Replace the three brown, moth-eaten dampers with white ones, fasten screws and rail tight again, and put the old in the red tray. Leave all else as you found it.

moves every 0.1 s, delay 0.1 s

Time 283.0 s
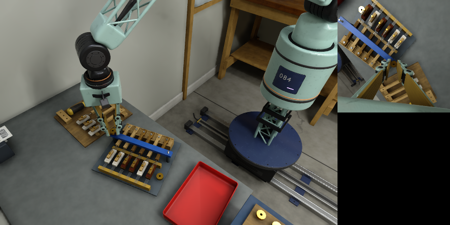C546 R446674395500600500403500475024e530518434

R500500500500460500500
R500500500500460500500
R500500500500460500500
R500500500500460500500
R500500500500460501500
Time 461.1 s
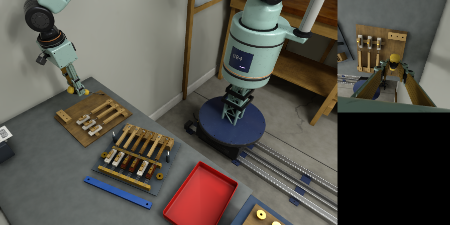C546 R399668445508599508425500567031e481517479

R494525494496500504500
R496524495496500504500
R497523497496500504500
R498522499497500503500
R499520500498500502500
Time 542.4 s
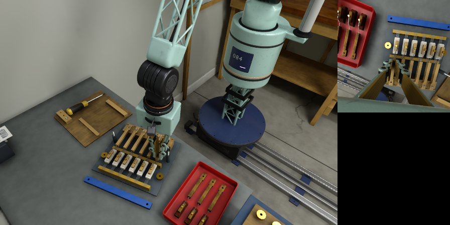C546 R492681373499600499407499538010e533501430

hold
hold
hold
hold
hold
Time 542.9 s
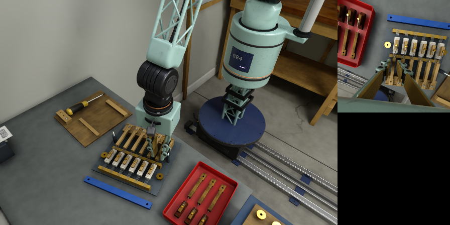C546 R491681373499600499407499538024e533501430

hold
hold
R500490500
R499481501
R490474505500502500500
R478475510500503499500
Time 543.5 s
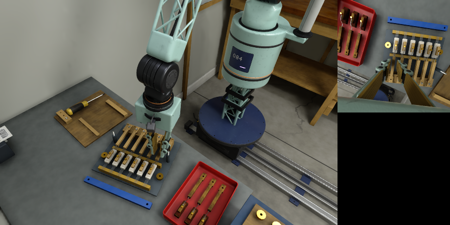C546 R491676374498600499408499538024e534498431

R463484518500504499500
R451495525500505499500
R445502527500505499500
R445501527500504500500
R446500527500504501500
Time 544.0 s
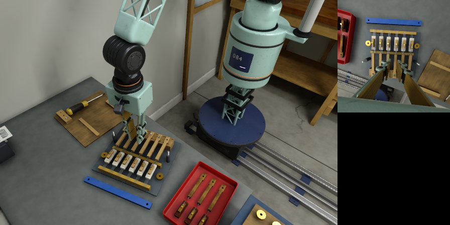C546 R467670385500600499411501546024e523497442

R446500527501505501500
R446500527501505501500
R446502527500504502500
R446501527500504502500
R446500527500505502497
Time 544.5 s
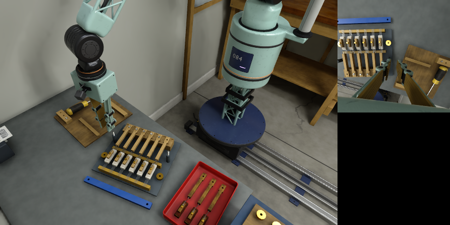C546 R437670399501600499415501553024e506504453

R446501527501505501500
R446500527501504502500
R445501526500504502500
R446501526500505502500
R447503526500505502500
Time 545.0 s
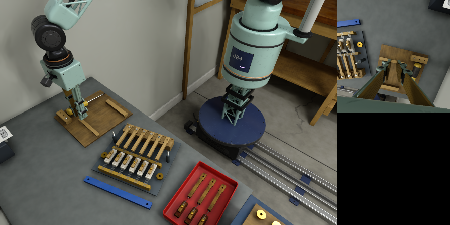C546 R407670414502600500420502560021e490516463

R450508525500504502500
R464520518500504502500
R480529509500504502500
R492527502
R499519500
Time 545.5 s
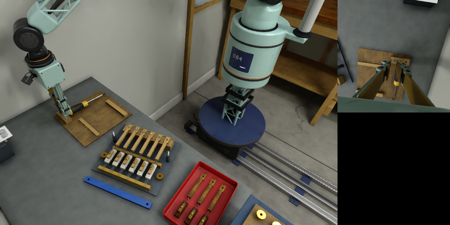C546 R388679424502600500425502566021e477534471

R501509498
hold
hold
hold
hold
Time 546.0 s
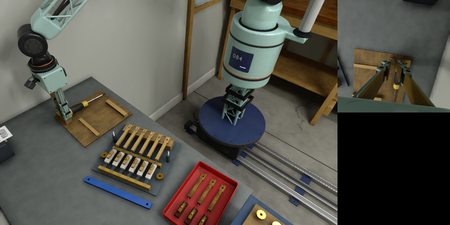C546 R388682423500600500425501566021e477536470

R500500500
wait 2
R501505500
R501510500
R500509500
R500503500
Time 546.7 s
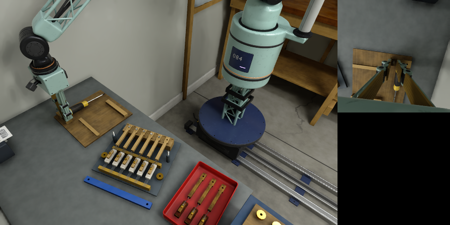C546 R388685423500600500425501566021e476537470

hold
hold
R500500500500501500480
hold
hold
hold
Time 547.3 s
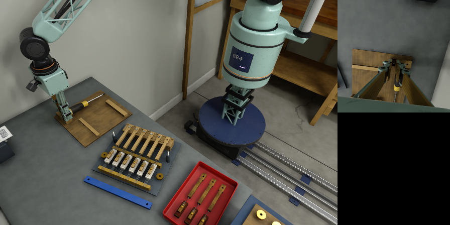C546 R388685423500600500426500567008e476538469

hold
hold
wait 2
R500493500
R500484500
R500475500501499500500
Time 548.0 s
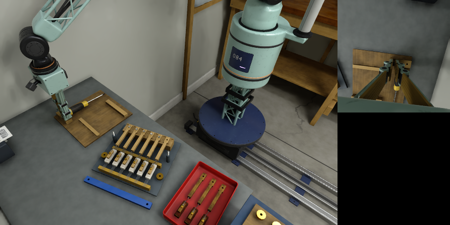C546 R388683423500600500426500567007e477537470

R502471499501498500500
R512465496500496500500
R525464493500495499500
R540476488501496499500
R551493484501496499500
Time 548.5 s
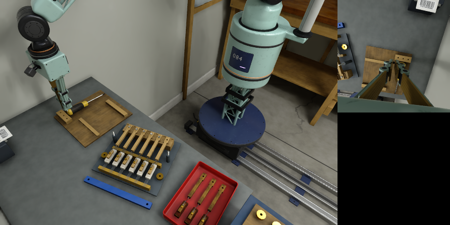C546 R395666421499600499422500562007e483522470

R557501483501496499500
R557499483501496498500
R557499483501496498500
R556501483500496497500
R557500484500496497500
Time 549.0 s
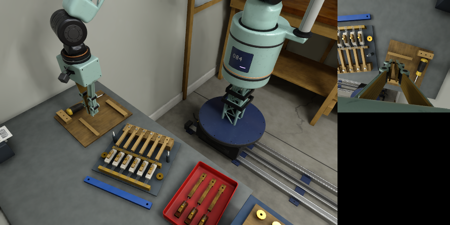C546 R423666413498600500417498556007e499503463

R556500483500496498500
R556500483501496498500
R556500483501496498500
R557500483500496498500
R557500483500496498500
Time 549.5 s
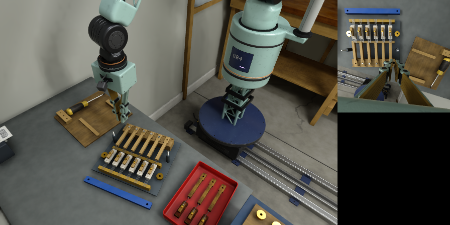C546 R458666403498600500413498549007e515492455

R556500483500496498500
R556500483500496497500
R556501483500496498500
R553503484500496498500
R541511487500496498500
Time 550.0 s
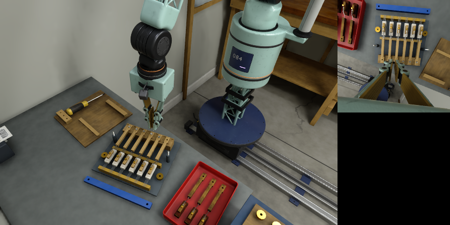C546 R489666394498600500409498542007e532484446

R526519492500497498500
R513521496500498497500
R504515498
R499507500
hold
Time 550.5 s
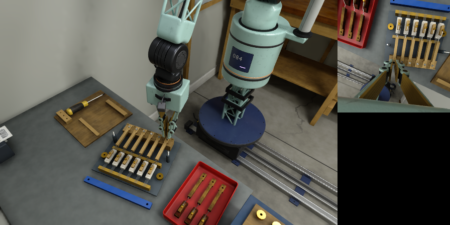C546 R499674391500600501408500539007e536488439

hold
hold
hold
R500503499500499501500
R500505499
R500505499
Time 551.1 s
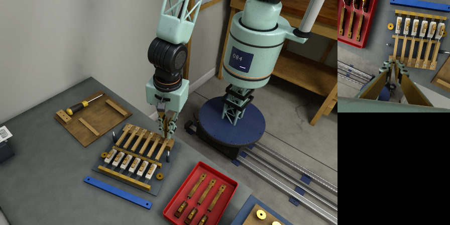C546 R499674391500600500408500538007e536488439

R500504500
hold
hold
R499502499
R499501499
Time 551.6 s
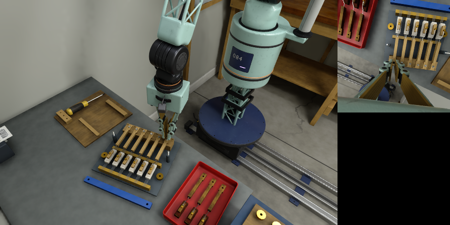C546 R499675391499600500407499538007e536488438

R499502499
R500504500
hold
hold
R500502501
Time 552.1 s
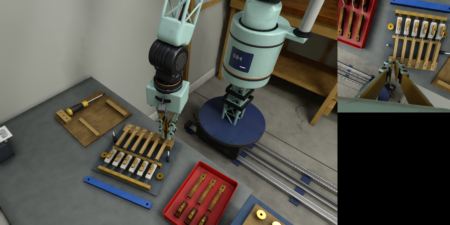C546 R499675391499600500407499538007e536489438

R501501501
R502502502
R501504502
hold
hold
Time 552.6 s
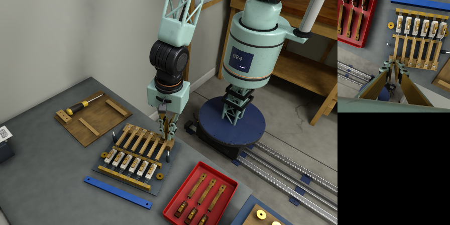C546 R499676392499600500407499538007e536489438

hold
hold
R500503499
R500506499
R500508500
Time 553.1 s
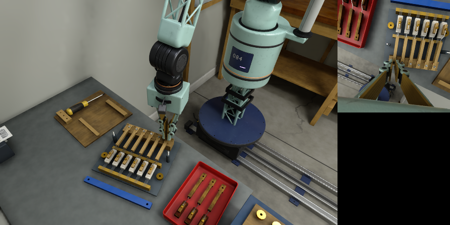C546 R499677391500600500407500538007e535489438

R500507500
R500504500
hold
hold
hold
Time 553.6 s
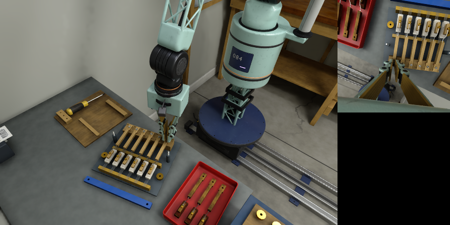C546 R499679391499600500407499538007e534491437

R501501500500500500512
hold
hold
hold
hold
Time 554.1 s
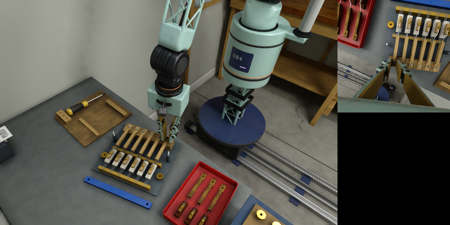C546 R500679391499600500407499538020e535491437

hold
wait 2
R500491500
R499482501500500500503
R496474502500501499500
R490474504500502499506
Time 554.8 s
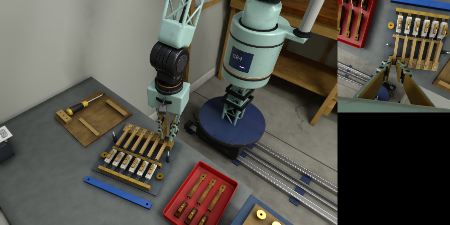C546 R499676392499600500407499538020e536489438

R474483512501503500500
R458494520501504500504
R449502525500504499500
R447501526500504500505
R448500525500505501500
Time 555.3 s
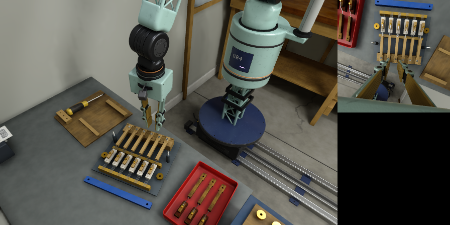C546 R483668399500600500410500543030e528486448

R447500525500505501504
R447501526501504501500
R448501525501504502504
R448501524500505502500
R449500525500505502504
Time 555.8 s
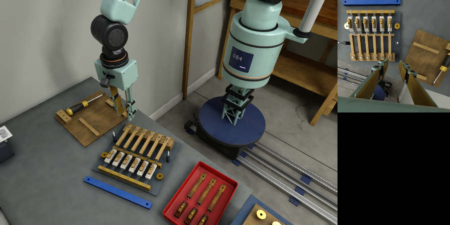C546 R454668413501600500414501550043e511492459

R448500525500504502500
R448500525501504502504
R448501525501505502500
R449501524500505502504
R448500525500504502500
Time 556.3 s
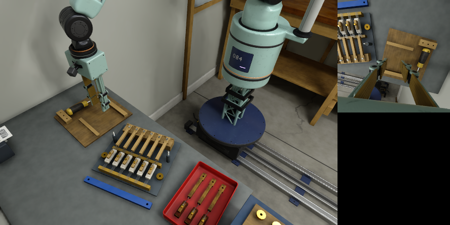C546 R425668426501600500419501558051e496501470

R448502525500504502505
R450507523500505502500
R454512521500505502500
R469523514501504502500
R487530506501503503500
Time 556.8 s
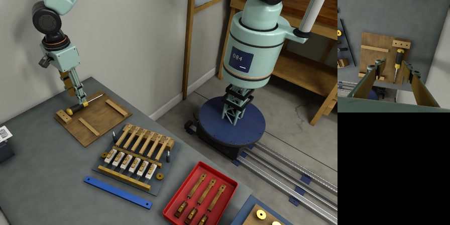C546 R397670439502600500424502565060e482516479

R497527501500502503500
R500518500
R501509499
hold
R500499500
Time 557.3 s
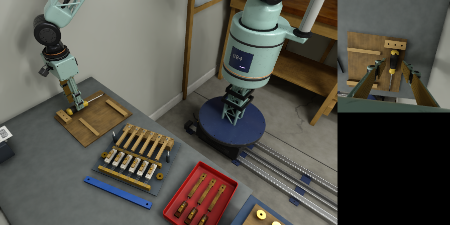C546 R394682441501600500426501567060e477524479

hold
R500501500500500500492
R500505499
R500510499500500500491
R500513500
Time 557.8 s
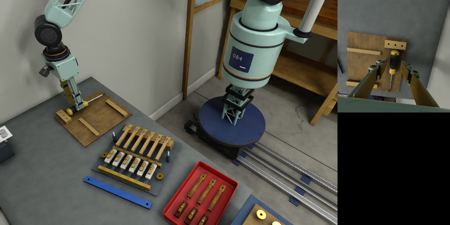C546 R394682441500600500426500567052e477524479

R500512500500500501500
R500511500
R501509500
R500505500
hold
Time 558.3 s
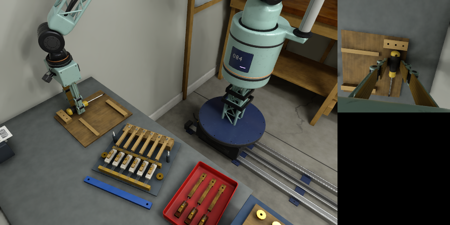C546 R394689441500600500426500567050e476528478

R500500500
hold
R500500500500500500470
hold
hold
hold
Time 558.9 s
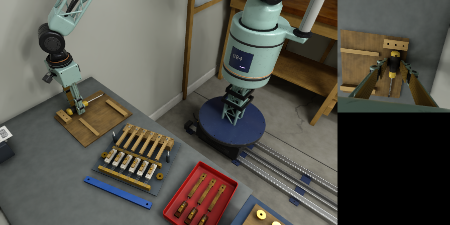C546 R394689441500600500426500567045e476528478

hold
hold
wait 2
R500495500
R500490500
R500485500
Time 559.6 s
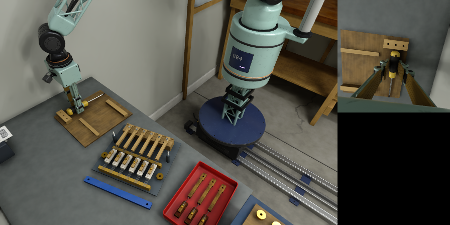C546 R394689441499600500426499567032e476528478

R500484500499500501500
R499482499497500502500
R497481496496500503500
R493484491495499504500
R489486486494499505500
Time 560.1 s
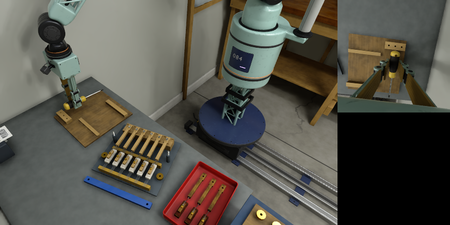C546 R393680440496600496426499567032e479519480

R484487481492499507500
R481487478491500508500
R478485475490500508500
R476483473490500509500
R475484472490500509500
